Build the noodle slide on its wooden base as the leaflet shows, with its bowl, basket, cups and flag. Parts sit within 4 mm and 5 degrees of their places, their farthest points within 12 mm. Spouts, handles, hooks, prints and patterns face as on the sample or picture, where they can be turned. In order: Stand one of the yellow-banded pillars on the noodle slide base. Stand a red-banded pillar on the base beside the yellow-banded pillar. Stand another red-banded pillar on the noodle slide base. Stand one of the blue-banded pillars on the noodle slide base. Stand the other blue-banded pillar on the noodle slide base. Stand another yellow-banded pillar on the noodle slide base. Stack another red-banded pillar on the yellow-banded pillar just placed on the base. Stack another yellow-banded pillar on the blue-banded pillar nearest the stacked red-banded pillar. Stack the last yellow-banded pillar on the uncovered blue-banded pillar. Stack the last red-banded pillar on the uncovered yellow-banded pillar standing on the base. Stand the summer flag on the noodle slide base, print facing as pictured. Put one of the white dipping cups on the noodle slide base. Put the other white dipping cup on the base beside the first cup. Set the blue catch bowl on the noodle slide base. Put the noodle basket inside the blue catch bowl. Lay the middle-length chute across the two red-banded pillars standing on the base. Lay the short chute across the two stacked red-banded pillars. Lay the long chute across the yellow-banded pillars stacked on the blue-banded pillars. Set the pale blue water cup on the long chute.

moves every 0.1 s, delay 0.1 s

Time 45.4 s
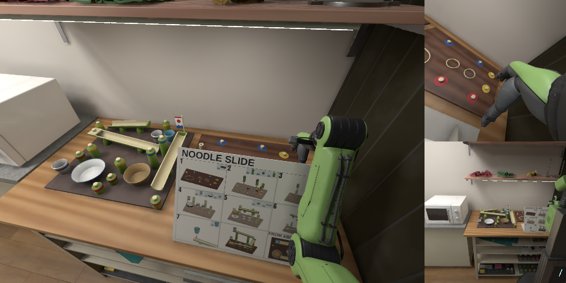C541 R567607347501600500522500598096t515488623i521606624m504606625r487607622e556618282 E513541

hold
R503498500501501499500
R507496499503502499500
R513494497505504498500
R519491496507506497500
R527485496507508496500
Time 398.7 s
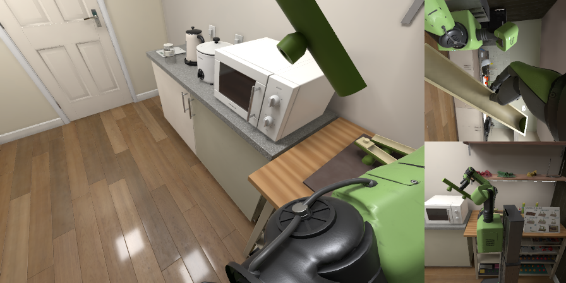C546 R520501317424561522459482411000t515538624i525552626m506553625r490543555e600523293 E460545

R489479508499518499500
R487480510499518499500
R485481513499518500500
R482482516500518500500
R477485521500519499500
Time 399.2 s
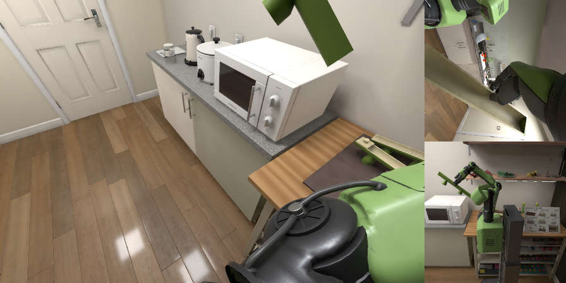C546 R513490325439563548428481433000t515538624i525552626m506553625r490543555e595506278 E460545

R473490525499518499500
R467497530498517500500
R464505535498516500500
R464514537499513500500
R466520535499510500500
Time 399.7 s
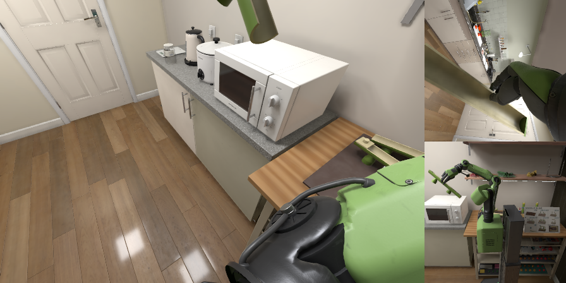C546 R496490342457566562411481459000t516538624i525552626m506553625r490543555e581491276 E460545

R469528532499507499500
R472534528498505499500
R476539524498503499500
R479543521498501499500
R481546518498501499500
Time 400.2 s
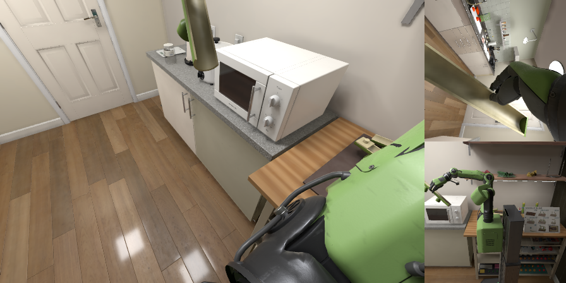C546 R483508356464569563407482468000t516538624i525552626m506553625r490543555e573487284 E460545

R483547516498500499500t501512496
R485548513
R488550511
R490551510500500502500
R492551508501500503500
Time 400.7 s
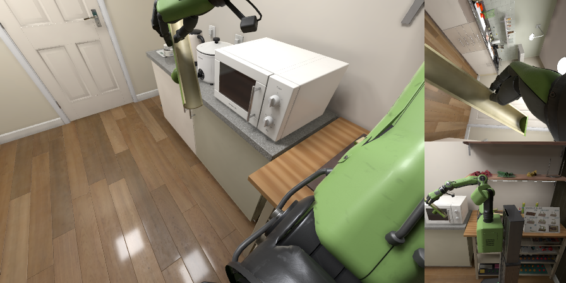C546 R474535364465570562407481468000t515538624i525552626m506553625r490543555e570492298 E460545

R495552506503501504500
R498552505504502506500
R501551503505504508500
R504549501506506510500
R507542499506508510500
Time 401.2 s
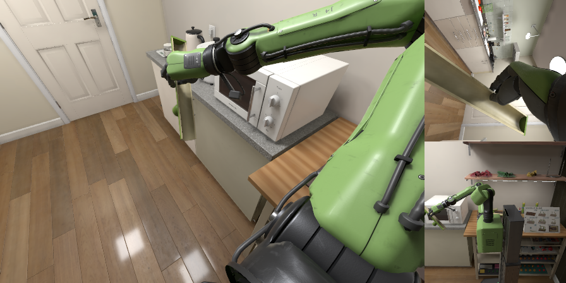C546 R473563367460561568408472471000t515538624i525552626m506553625r490543555e576512315 E460545

R508534498506509510500
R508528496505510510500
R508524496504511509500
R508520497503512508500
R507517496502513508500
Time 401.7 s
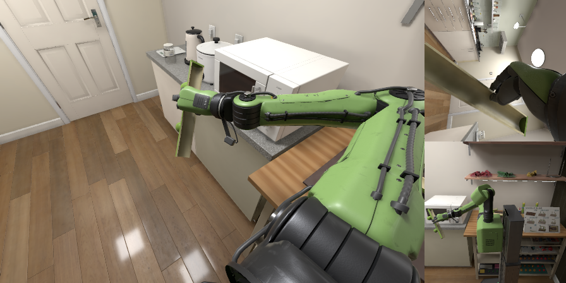C546 R477580367464547580411457485000t515538624i525552626m506553625r490543555e588554320 E460545

R506515496500514508500
R505513496499514507500
R503512497498514505500
R502511497497514504500
R500510497495515503500
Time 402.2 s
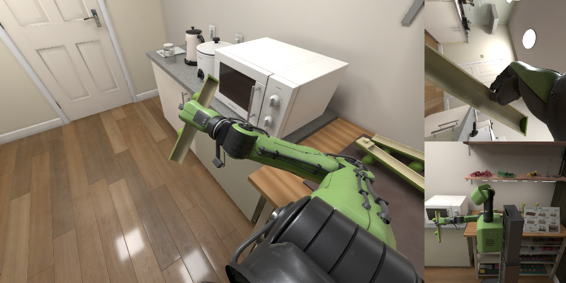C546 R481588365480545587416446509000t515538624i525552626m506553625r490543555e582597311 E460545

R497508497493514501500
R494507498491513498500
R493506499489511496500
R493505499487509493500
R493505499486506491500
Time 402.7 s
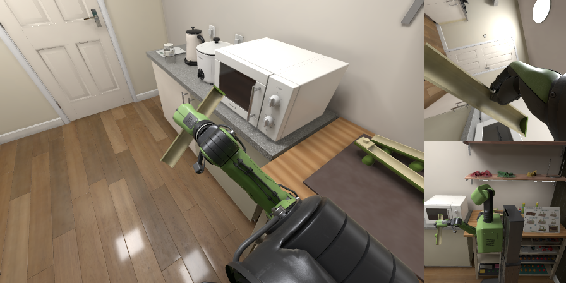C546 R479593364504561579420455539000t515538624i525552626m506553625r490543555e544628303 E460545

R493504498486504490500
R494502499486503490500
R493500499485502491500
R493499499486501493500
R495505501491502498500
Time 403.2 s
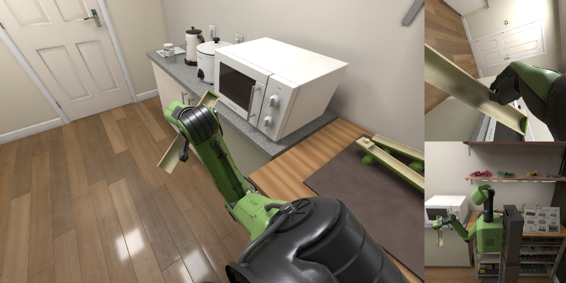C546 R476595363520578560417481552000t515538624i525552626m506553625r490543555e518624310 E460545

R497512503497502502500
R500510502499501502500
R500503501500501501500
hold
hold
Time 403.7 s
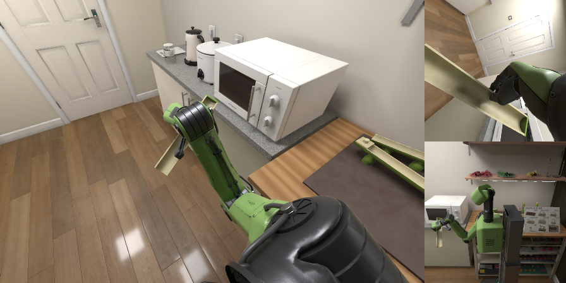C546 R475598364519580557418481554000t515538624i525552626m506553625r490543555e519625308 E460545

hold
R501497499
R500492499e500493500
R500487500e501487499
R500483500e501482499
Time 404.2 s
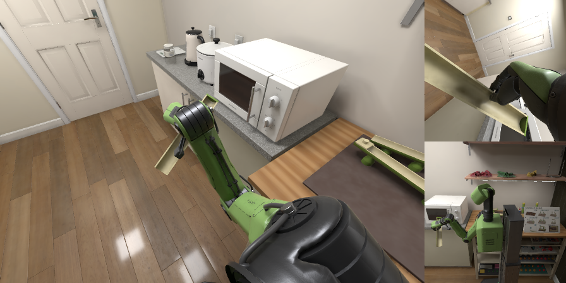C546 R475598363519580557418481554000t515538624i525552626m506553625r490543555e519625308 E460545

R500479499e499480501
R500475500e496477503
R500476500e497478503
R500479500e499480501
R500480499e500480500
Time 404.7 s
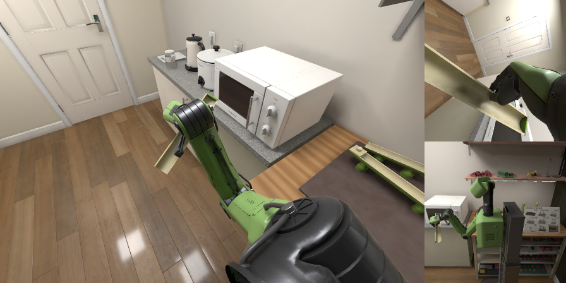C546 R475597364519580557418481554000t515538624i525552626m506553625r490543555e518624309 E460545

R500479499e500480500
R500480500e500480499
R500480500e500480500
R500481500e500481500
R500481500e500481500
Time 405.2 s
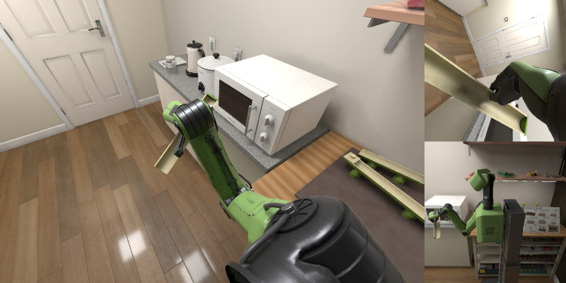C546 R475596363519580557418481554000t515538624i525552626m506553625r490543555e518624309 E460545

R500480500e500480500
R500480500e500480499
R500479499e500480500
R500480499e500480499
R500480500e500480499
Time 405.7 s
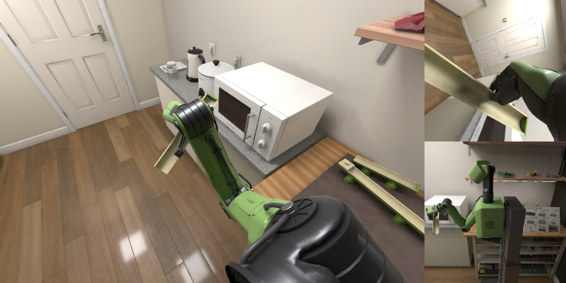C546 R475596363519580557418481554000t515538624i525552626m506553625r490543555e518625309 E460545

R500479500e500479500
R500479500e500479500
R500479500e500480500
R500480499e500481500
R500480499e500481500
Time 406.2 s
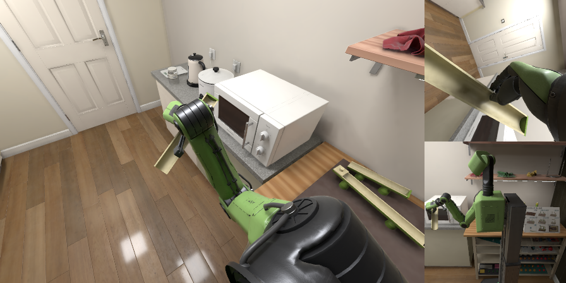C546 R475597363519580557418481554000t515538624i525552626m506553625r490543555e518624309 E460545

R500480500e500480500
R500481500e501481499
R500485500e503483496
R500491500e504488496
R500496500
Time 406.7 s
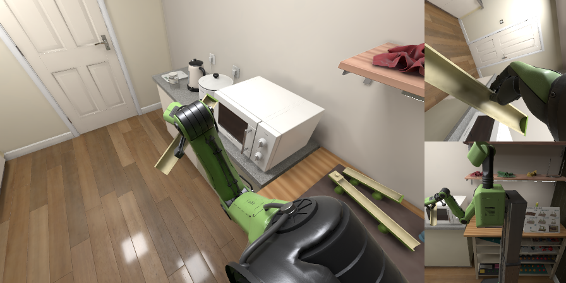C546 R475598364519580557418481554000t515538624i525552626m506553625r490543555e518626309 E460545

hold
hold
hold
hold
hold
R500499499 B496500500
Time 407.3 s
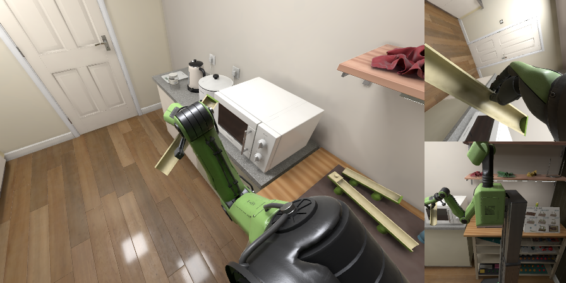C546 R475598364519580557418481554000t515538624i525552626m506553625r490543555e519625308 E460545

B489500499
B480500497
B471500495
B462500493
B455500492
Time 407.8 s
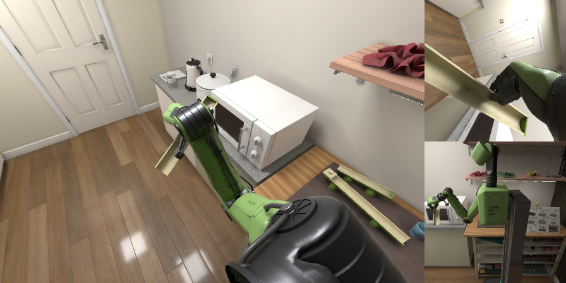C546 R475599363519580556418482554000t515538624i525552626m506553625r490543555e520625308 E460545

B449501491
B443501490
B439501491
B435501491
B433501490
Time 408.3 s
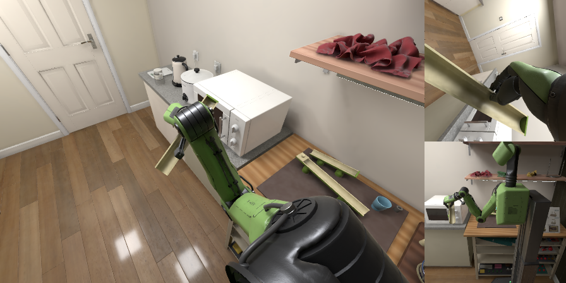C546 R475598363519580557418481554000t515538624i525552626m506553625r490543555e519625308 E460545

B431501490
B431501489
B433501489
B436501490
B440500491
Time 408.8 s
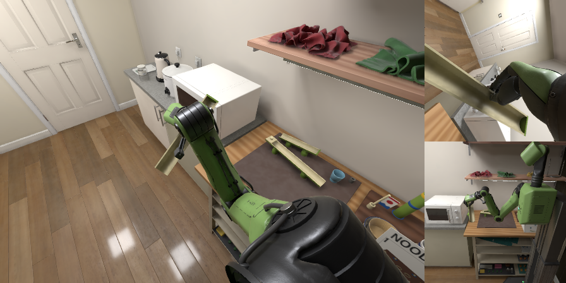C545 R475598364519580557418481554000t515538624i525552626m506553625r490543555e521625306 E460545

B445500492
B450500491
B457500492
B465500494
B473500495
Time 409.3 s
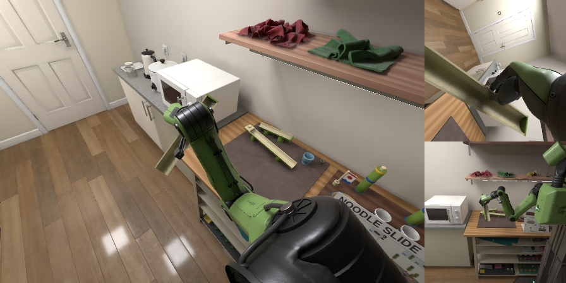C545 R475598364519580557418481554000t515538624i525552626m506553625r490543555e520625308 E460545

B482500496
B491500498
B498500497
B501500492
B501500482
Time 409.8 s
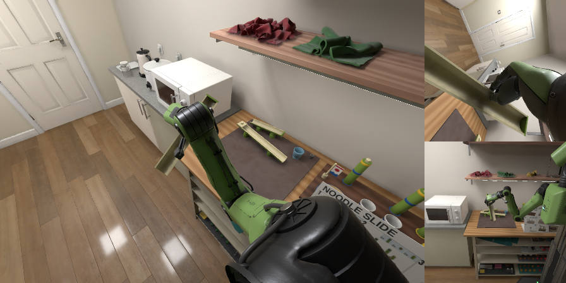C545 R475598364519580557418481554000t515538624i525552626m506553625r490543555e519625308 E460545

B500500473
B499500465
R502499499 B499500457
B499500450
Rt502511496i497492497m499494496 B499500443
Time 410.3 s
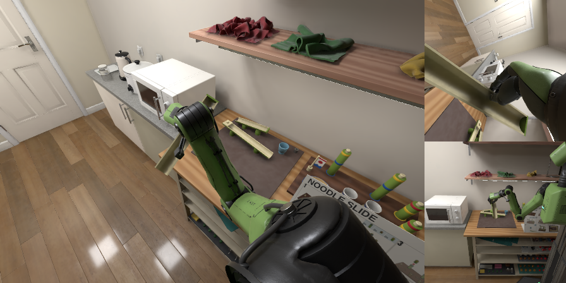C545 R475598364519580557418481554000t515538624i525552626m506553625r490543555e521625308 E460545

B499500438
R501499499 B499500433
B499500428
B499500424
R501499500 B500500421
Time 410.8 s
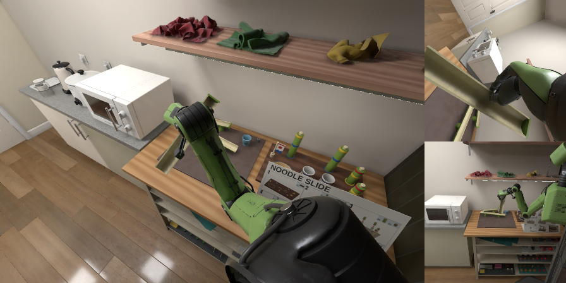C546 R475598363519580557418481554000t515538624i524552626m506552624r490543555e522625308 E460545

B500500420
B499500419
B498500419
Rm500496498 B499500419
B499500422
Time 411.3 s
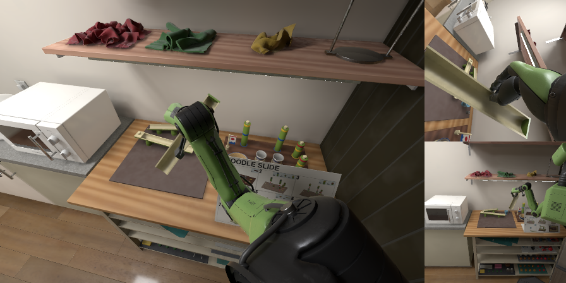C546 R476598364520580557418481555000t515538624i524552626m506552624r490543555e522625308 E460545

B499500425
B499500429
B500500433
B499500439
B499500446
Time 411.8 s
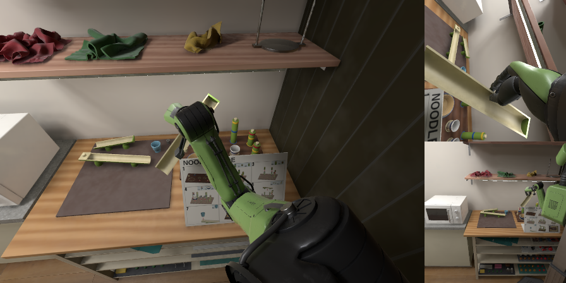C546 R476598364520580557418481555000t515538624i524552626m506552624r490543555e521625308 E460545

R499500499 B499500453
B500500460
B500500467
B500500475
R499499500 B500500484
